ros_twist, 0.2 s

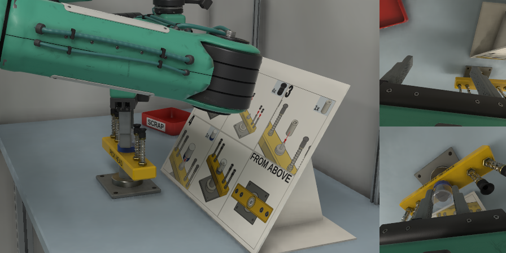R 406 119 100, 1 0 -100, 32 95 0, 35. L 538 302 203, 0 0 -100, 0 -100 0, 110. Base. Camera 174 -1055 460, 28 92 -27, 96 -29 2

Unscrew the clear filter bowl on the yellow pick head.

right_twist: {linear: {x: 0.000, y: 0.004, z: 0.005}, angular: {x: -0.04, y: 0.00, z: 2.05}}
right_gripper: {position: 0.001}
left_twist: {linear: {x: 0.000, y: 0.000, z: 0.000}, angular: {x: 0.00, y: 0.00, z: 0.00}}
left_gripper: {position: 0.110}
cmd_vel: {linear: {x: 0.000, y: 0.000}, angular: {z: 0.00}}
